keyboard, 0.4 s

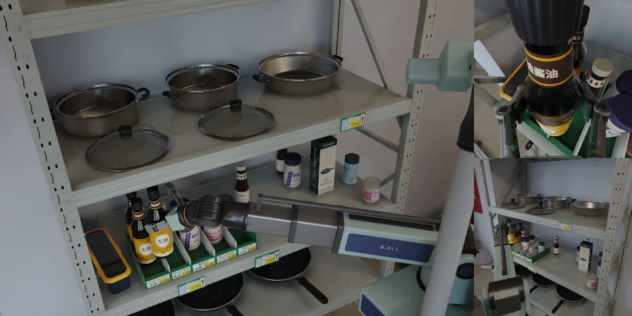R -283 862 1103, -76 47 45, 50 0 86, 65. Base. Camera 1075, -2 51 86, 100 5 0

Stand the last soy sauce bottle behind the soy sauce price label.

> a17 f5 s7 q1 x10
